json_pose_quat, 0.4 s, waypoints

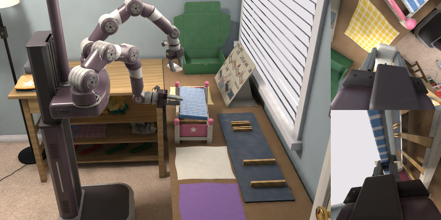R 520 45 912, 99 -11 -13, -13 2 -99, 21. L 529 315 989, 9 4 -99, -89 -45 -10, 52. Base. Camera 316 -1703 1876, 6 86 -50, 100 -8 -2
{"right": {"position": [0.520, 0.045, 0.912], "rotation": [0.441, -0.498, 0.562, -0.491], "gripper": 0.021}, "left": {"position": [0.529, 0.315, 0.989], "rotation": [0.043, -0.852, 0.521, -0.028], "gripper": 0.052}, "base": [0.000, 0.000, 0.000]}

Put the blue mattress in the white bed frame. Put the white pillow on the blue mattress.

{"right": {"position": [0.519, 0.045, 0.901], "gripper": 0.012}, "left": {"gripper": 0.043}}
